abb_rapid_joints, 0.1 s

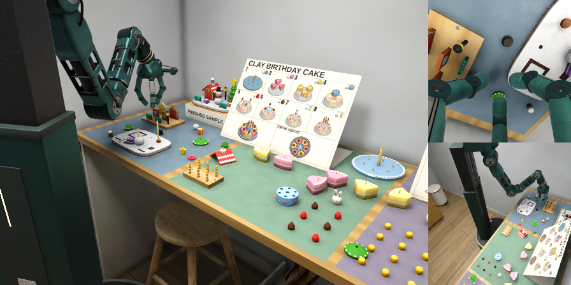R joints 1 20 115 -19 -100 -159, 494 -40 119, -2 1 -100, -86 51 2, 28, tips 0 -23 152, 19 11 152, -20 11 153. Torso joints 644. Base. Camera -646 -533 498, 89 20 -41, 22 -98 0
MoveAbsJ [1.0,19.9,115.4,-18.6,-100.1,-159.1], vmax, fine, tool0;
g_MoveTo 28.3;
Set_thumb [0.0,-22.5,152.5];
Set_index [19.2,11.1,152.5];
Set_middle [-19.7,11.3,152.8];
Set_torso [643.9];
Set_base [0.0,0.0,0.0];

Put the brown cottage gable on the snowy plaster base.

MoveAbsJ [3.2,27.9,100.9,-16.9,-92.3,-158.9], vmax, fine, tool0;
Set_thumb [0.0,-22.7,152.5];
Set_index [19.0,11.5,152.2];
Set_middle [-20.0,11.2,152.5];
Set_base [-0.1,0.0,0.0];
